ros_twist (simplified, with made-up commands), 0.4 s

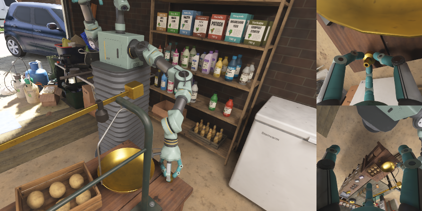R 312 40 690, 0 0 -100, 0 100 0, 142, tips 0 -82 147, 71 41 147, -71 41 147. L 446 684 26, 21 19 -96, -13 -97 -22, 27, tips 0 20 146, 19 -11 146, -20 -12 146. Camera 949 890 656, -76 -45 -46, -54 84 8

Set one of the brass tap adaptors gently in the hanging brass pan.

right_twist: {linear: {x: 0.000, y: 0.000, z: 0.000}, angular: {x: 0.00, y: 0.00, z: 0.00}}
right_gripper: {position: 0.142}
right_thumb: {thumb_x: 0.000, thumb_y: 0.000, thumb_z: 0.000}
right_index: {index_x: 0.000, index_y: 0.000, index_z: 0.000}
right_middle: {middle_x: 0.000, middle_y: 0.000, middle_z: 0.000}
left_twist: {linear: {x: -0.013, y: -0.007, z: 0.052}, angular: {x: -0.02, y: -0.01, z: 0.02}}
left_gripper: {position: 0.012}
left_thumb: {thumb_x: 0.000, thumb_y: -0.006, thumb_z: -0.004}
left_index: {index_x: -0.004, index_y: -0.001, index_z: -0.002}
left_middle: {middle_x: 0.006, middle_y: 0.004, middle_z: -0.004}
